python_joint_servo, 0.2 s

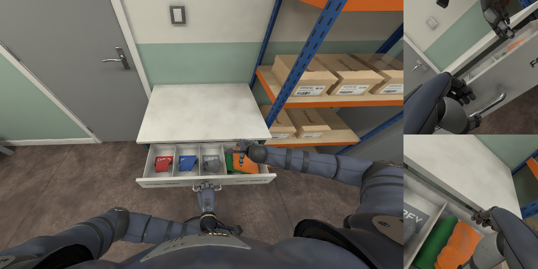R joints 43 57 -81 115 14 -64 84, 470 -242 795, 2 0 -100, 99 -14 2, 96, tips 15 -12 123, 21 106 124, 4 106 125, -12 107 122, -28 101 104. L joints 22 10 -106 99 -47 -99 100, 302 -58 752, 50 -2 -87, -86 5 -50, 27, tips 15 -26 124, 21 -67 125, 4 -68 125, -12 -68 122, -27 -70 109. Torso joints 727. Base. Head -5 52. Camera 125 -7 1431, 61 -5 -79, -9 -100 0
right.servo_j([0.757, 1.002, -1.419, 2.015, 0.238, -1.123, 1.471])
right.gripper.move(0.096)
right.move_thumb(0.015, -0.012, 0.123)
right.move_index(0.021, 0.106, 0.124)
right.move_middle(0.004, 0.106, 0.125)
right.move_ring(-0.012, 0.107, 0.122)
right.move_little(-0.028, 0.101, 0.104)
left.servo_j([0.385, 0.176, -1.856, 1.736, -0.822, -1.720, 1.751])
left.gripper.move(0.027)
left.move_thumb(0.015, -0.026, 0.124)
left.move_index(0.021, -0.067, 0.125)
left.move_middle(0.004, -0.068, 0.125)
left.move_ring(-0.012, -0.068, 0.122)
left.move_little(-0.027, -0.070, 0.109)
torso.move(0.727)
base.move(0.000, 0.000, 0.000)
head.move(-0.088, 0.907)

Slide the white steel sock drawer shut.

right.servo_j([0.764, 1.015, -1.415, 2.034, 0.250, -1.129, 1.462])
right.move_little(-0.028, 0.104, 0.102)
left.servo_j([0.371, 0.180, -1.837, 1.735, -0.836, -1.705, 1.740])
left.gripper.move(0.026)
left.move_index(0.021, -0.068, 0.125)
left.move_ring(-0.012, -0.067, 0.122)
torso.move(0.726)
head.move(-0.086, 0.907)
